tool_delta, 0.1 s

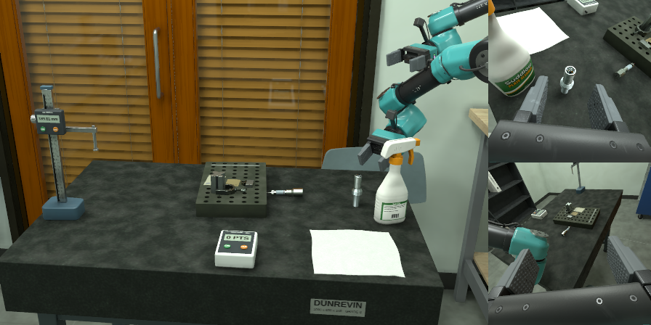R 489 344 1682, -87 20 -44, -45 2 89, 94. L 355 560 1397, -66 42 -63, -69 1 73, 56. Camera 1538, 0 38 93, 100 0 0

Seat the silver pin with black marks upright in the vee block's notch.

R500500500 L500500500500500500490
